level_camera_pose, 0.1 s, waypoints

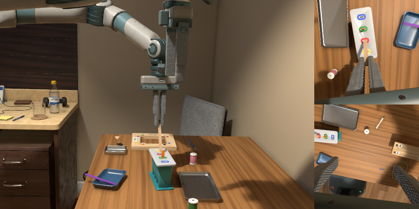R 49 103 876, 0 100 0, 14 0 -99, 128. L 17 312 1175, 2 100 -9, -98 0 -19, 9. Camera 1306, 1 21 98, 100 -3 0
R512526469500600500514500401128 L504578544502600491402500481009

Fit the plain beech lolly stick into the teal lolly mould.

L504580544502600492402500481000
